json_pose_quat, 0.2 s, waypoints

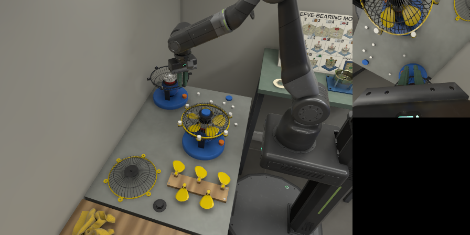R 553 -72 213, 1 0 -100, 76 65 1, 13. Base. Camera 287 779 862, 24 -68 -69, -95 -31 -2
{"arm": {"position": [0.553, -0.072, 0.213], "rotation": [0.006, 0.418, 0.909, 0.001], "gripper": 0.013}, "base": [0.000, 0.000, 0.000]}

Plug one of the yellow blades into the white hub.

{"arm": {"position": [0.518, -0.029, 0.221], "rotation": [0.001, 0.452, 0.892, 0.002]}}
